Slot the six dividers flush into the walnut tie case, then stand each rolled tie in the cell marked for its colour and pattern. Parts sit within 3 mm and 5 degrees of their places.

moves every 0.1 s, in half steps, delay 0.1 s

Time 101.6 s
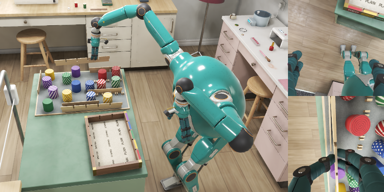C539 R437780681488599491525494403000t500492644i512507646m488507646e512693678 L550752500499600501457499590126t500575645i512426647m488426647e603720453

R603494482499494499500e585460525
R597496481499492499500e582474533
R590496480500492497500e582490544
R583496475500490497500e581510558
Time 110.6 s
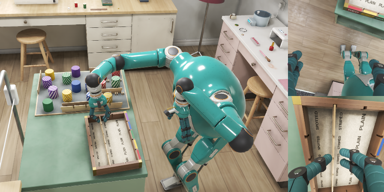C539 R458786547517598492591487539014t500484646i512515646m488515646e474747619 L550752501499600501457499590126t500575645i512426647m488426647e603720453

R483498535506462497500e498472507
R483500535506462497500e498470507
R484502533507462496500e501468504
R483502535506464497500e500470506
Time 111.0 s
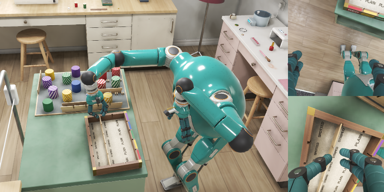C539 R455786555520598502577483562014t500484646i512515646m488515646e473741620 L550752501499600501457499590126t500575645i512426647m488426647e603720453

R483502535507464499500e501472504
R484504536507462499500e500482503
R483500535507462499500e503480506
R483502535508464500500e503478506
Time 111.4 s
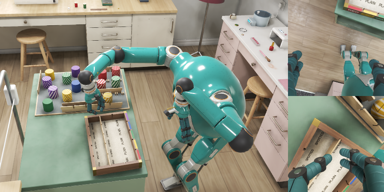C539 R451787563519597512557479580014t500484646i512515646m488515646e473736622 L550752501499600501457499590126t500575645i512426647m488426647e603720453

R484500533507464502500e501478507
R486502535507462502500e501476510
R484502536507462502500e501478513
R484502536507462502500
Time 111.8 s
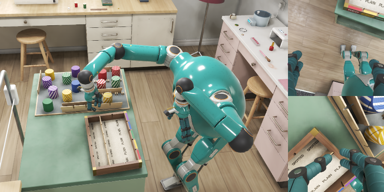C539 R448787571514597522533475591014t500484646i512515646m488515646e474731624 L550752500499600501457499590126t500575645i512426647m488426647e603720453

R486502535507464502500
R486500535507464502500
R486500535506464503500
R486502535506464503500
